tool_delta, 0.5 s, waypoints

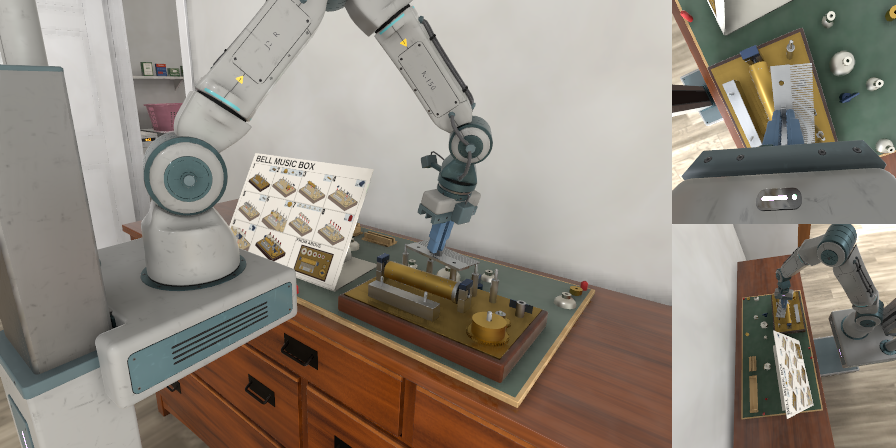R 202 300 788, -14 96 24, 85 -1 53, 7. Base. Camera 462, 0 31 95, 100 0 0

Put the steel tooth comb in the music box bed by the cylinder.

R489415515509500471493 B500500500
